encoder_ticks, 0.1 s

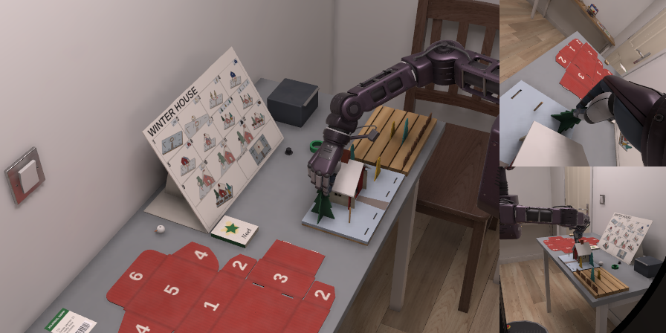R joints 87 11 -100 84 113 -45 -40, 450 144 103, 0 5 -100, -19 98 5, 0, tips 13 32 105, 14 45 106, 5 37 59, -8 35 52, -17 34 47. Torso joints 635. Base. Camera -381 1155 1242, 57 -53 -63, -71 -71 -5
3042,2176,908,3004,3334,1537,1589,0,13,32,105,14,45,106,5,37,59,-8,35,52,-17,34,47,635,0,0,2048

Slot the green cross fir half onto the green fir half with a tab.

3038,2174,907,3000,3332,1538,1587,0,14,35,104,14,42,104,5,37,59,-8,34,53,-17,34,47,635,0,0,2048
